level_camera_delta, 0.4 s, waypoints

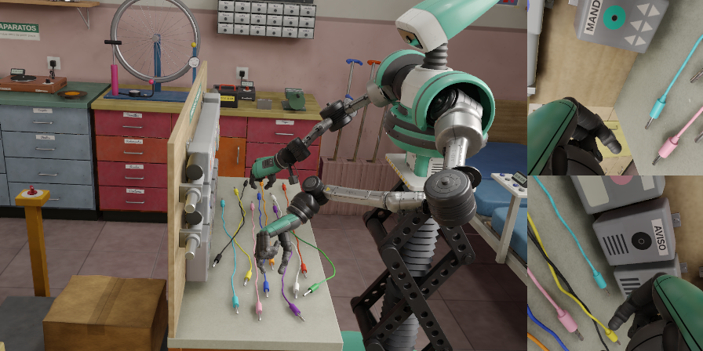R 31 678 1638, -4 83 55, -100 0 -7, 13, tips 15 27 124, 15 65 125, 6 43 74, -10 40 65, -21 39 59. L 60 663 1084, 2 83 -56, 100 2 5, 16, tips 15 -24 124, 16 -66 125, 6 -44 74, -10 -40 65, -21 -39 59. Base. Camera 1590, 2 36 93, 100 -6 0

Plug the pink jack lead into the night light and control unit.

R485528498516499500502t500499500i500503500m500500501r500501501l500500501 L482538486484500498501t500499500i499498500m500500500r500500500l500500501 B500500500
